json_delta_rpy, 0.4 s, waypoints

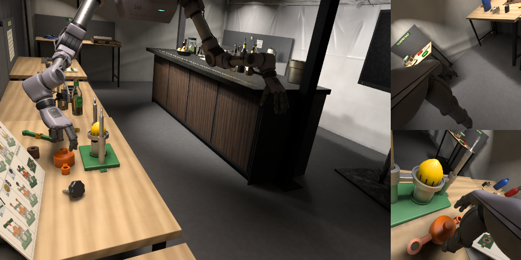R 489 -439 87, 0 1 -100, 83 56 1, 84, tips 15 -3 124, 25 96 126, 5 96 126, -11 40 66, -27 37 59. L 592 424 232, 0 0 -100, -100 0 0, 96, tips 15 12 123, 26 -105 124, 5 -106 125, -16 -106 122, -40 -102 103. Base. Camera 1541 -477 548, -82 46 -35, 45 89 11

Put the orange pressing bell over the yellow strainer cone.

{"right": {"position": {"x": -0.4, "y": -0.7, "z": -58.8}, "rotation": {"roll": -0.8, "pitch": 0.2, "yaw": 0.1}, "thumb": {"thumb_x": 0.1, "thumb_y": 0.4, "thumb_z": 0.0}, "index": {"index_x": 0.1, "index_y": -0.7, "index_z": 0.0}, "middle": {"middle_x": 0.0, "middle_y": -0.3, "middle_z": 0.0}, "ring": {"ring_x": -0.1, "ring_y": -0.2, "ring_z": -0.3}, "little": {"little_x": -0.3, "little_y": -0.1, "little_z": 0.1}}, "left": {"rotation": {"roll": -0.1, "pitch": 0.0, "yaw": 0.0}}}
